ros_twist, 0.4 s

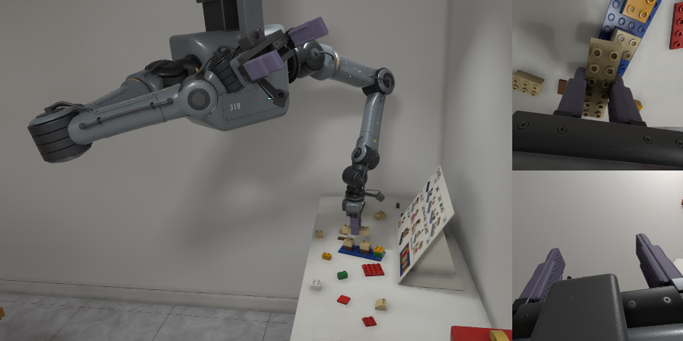R 583 -264 808, 97 -3 23, 6 -93 -36, 94. L 138 363 83, 0 0 -100, 50 -87 0, 31. Base. Camera 1076 -701 848, -78 53 -34, 59 80 -10

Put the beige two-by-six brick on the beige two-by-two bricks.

right_twist: {linear: {x: 0.000, y: 0.000, z: 0.000}, angular: {x: 0.00, y: 0.00, z: 0.00}}
right_gripper: {position: 0.094}
left_twist: {linear: {x: 0.037, y: -0.033, z: -0.033}, angular: {x: -0.01, y: 0.00, z: -0.31}}
left_gripper: {position: 0.001}
cmd_vel: {linear: {x: 0.000, y: 0.000}, angular: {z: 0.000}}
